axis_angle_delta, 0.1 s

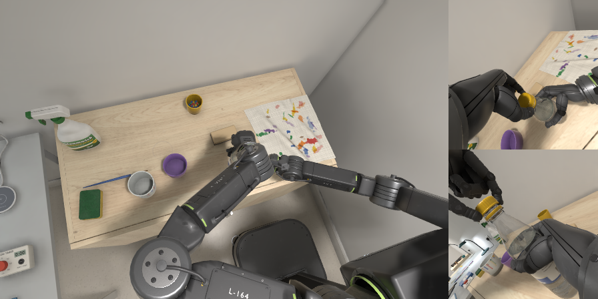R 473 218 119, -8 99 -12, 100 8 1, 43, tips 13 14 104, 17 77 107, 3 64 106, -11 72 102, -24 81 90. L 474 198 214, -2 0 -100, -97 24 2, 16, tips 12 -20 104, 13 -58 105, 5 -38 53, -8 -35 47, -18 -35 43. Camera 272 404 956, 28 -19 -94, -30 -95 10

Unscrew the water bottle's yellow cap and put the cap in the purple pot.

right position: 0.1 -0.1 0.0; rotation: 0.05 0.98 -0.21 0.3; gripper: 2.9; thumb: 0.4 4.2 -1.5; index: 0.1 -1.6 0.1; middle: 0.0 -1.5 -0.5; ring: 0.0 -0.4 0.0; little: -0.1 -0.2 0.0
left position: 0.1 -0.1 0.0; rotation: 0.01 -0.02 1.00 31.0; gripper: 0.1; thumb: 0.2 -1.2 -0.3; index: 0.2 1.5 -0.4; middle: 0.0 0.0 0.0; ring: 0.0 0.0 0.0; little: 0.0 0.0 0.0
